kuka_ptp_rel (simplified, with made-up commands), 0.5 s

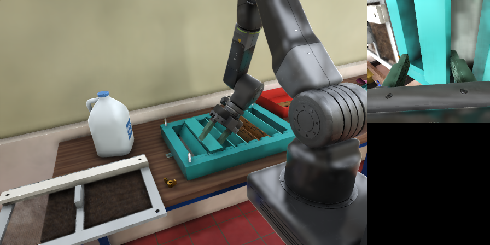R joints 0 49 106 67 50 -57, 403 128 68, 0 70 -71, 0 -71 -70, 60. Torso joints 448. Base. Camera -301 420 533, 86 -25 -45, -33 -94 -9

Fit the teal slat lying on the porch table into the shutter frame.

PTP_REL {A1 0.03, A2 -2.76, A3 0.38, A4 -1.60, A5 1.04, A6 2.65}
GRIP(20.5)
